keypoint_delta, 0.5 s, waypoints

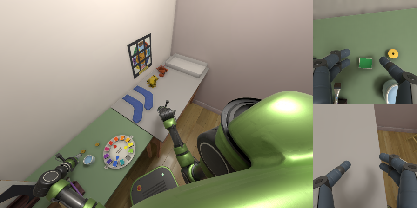R 112 729 500, 49 71 51, 83 -19 -52, 60, tips 0 -39 146, 12 38 147, -12 38 147. L -560 768 123, -55 79 27, 62 17 76, 60, tips 0 40 146, 12 -38 147, -12 -38 147. Base. Camera 1610, 0 79 61, 100 0 0

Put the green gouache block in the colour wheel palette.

R500500500504499498496501502t500500500i500500499m500500500 L501518500493498491507502507t500492500i500508500m500508500 B500500500
